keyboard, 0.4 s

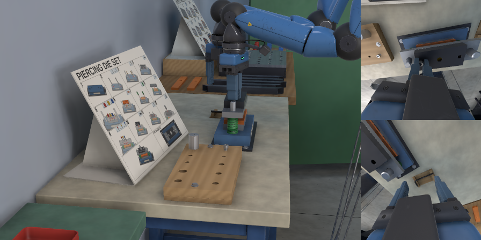R 130 381 1729, 0 100 1, -86 0 51, 70. L 152 374 1523, 2 100 -1, 51 0 86, 12. Base. Camera 513, 0 28 96, 100 1 0

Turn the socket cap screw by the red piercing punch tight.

L> a1 e51 x12
